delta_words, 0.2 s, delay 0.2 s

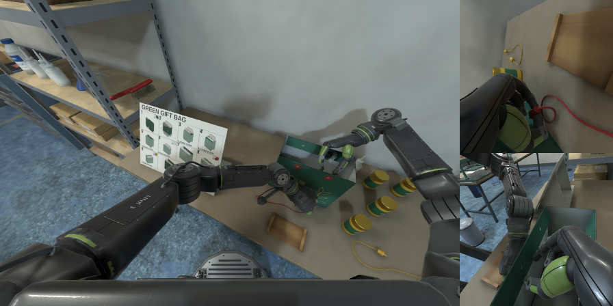R 337 438 294, -28 71 -65, -92 0 39, 15, tips 15 26 124, 15 68 126, 6 44 74, -10 40 66, -21 40 60. L 287 604 242, 41 85 33, -61 -1 79, 2, tips 19 -34 106, 19 -58 109, 6 -44 66, -10 -41 59, -21 -41 53. Base. Head 0 50. Camera 1411, 0 77 64, 100 0 0

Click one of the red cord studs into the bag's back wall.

R right 0 close 1t500500500i500500500m500500500r500500500l500500500 L right 1 up 8 near 3 tipaway 0 close 2t500498499i501504498m500500499r500500500l500500500 B500500500 E500500
